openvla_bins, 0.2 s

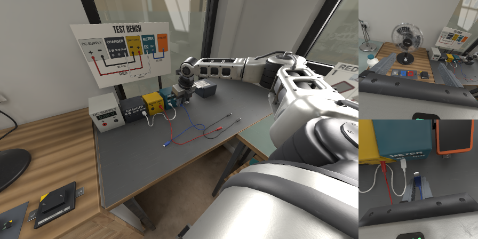R 6 -87 641, -17 57 80, 79 -41 46, 16. L -393 110 -146, -37 -36 86, 92 -27 29, 110. Base. Head -39 41. Camera 423, 0 -75 -66

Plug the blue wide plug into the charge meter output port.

124 125 143 129 142 140 0 128 128 128 128 128 128 255 128 128 128 128 128
